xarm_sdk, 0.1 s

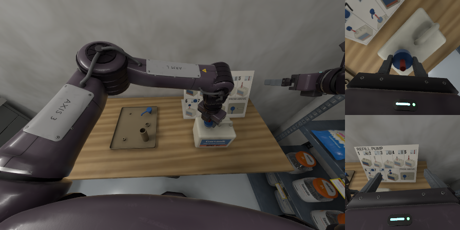R 545 -379 1242, 80 17 -57, 21 -98 0, 110. L 484 -146 1038, 17 -16 -97, -69 -72 0, 50. Base. Camera 130 4 1512, 62 6 -78, 9 -100 0
right.set_servo_cartesian([544.8, -379.3, 1242.1, -179.8, -55.1, 11.7])
right.set_gripper_position(850)
left.set_servo_cartesian([483.8, -145.8, 1037.8, 180.0, -13.5, -43.6])
left.set_gripper_position(387)
base.move(0.0, 0.0, 0.0)

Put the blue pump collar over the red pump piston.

right.set_servo_cartesian([545.4, -380.0, 1241.6, -179.7, -55.0, 11.7])
left.set_servo_cartesian([485.7, -147.5, 1035.1, 180.1, -9.5, -43.7])
left.set_gripper_position(312)
